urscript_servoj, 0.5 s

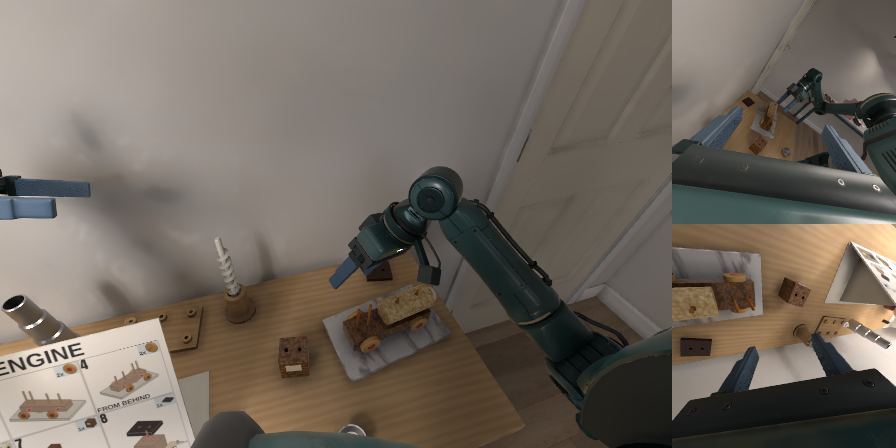R joints 23 31 -17 116 61 -98 18, 435 -156 1008, 19 47 -86, -41 83 37, 74. L joints 44 41 -13 88 -61 89 -31, 490 199 1212, 3 -96 -27, -91 -14 39, 110. Torso joints 496. Base. Head -17 41. Camera 109 -25 1432, 72 -22 -66, -29 -96 0
servoj([0.4071, 0.5467, -0.3052, 2.0230, 1.0605, -1.7025, 0.3103]) # right
rq_move(83) # right
servoj([0.7680, 0.7234, -0.2334, 1.5344, -1.0731, 1.5519, -0.5428]) # left
rq_move(0) # left
set_torso([0.496])
set_base([0.000, 0.000, 0.0000])
set_head([-0.2993, 0.7222])

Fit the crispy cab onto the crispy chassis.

servoj([0.5671, 0.4154, -0.6995, 1.9335, 0.8833, -1.6955, -0.0773]) # right
set_base([0.000, 0.000, 0.0004])
set_head([-0.2980, 0.7220])
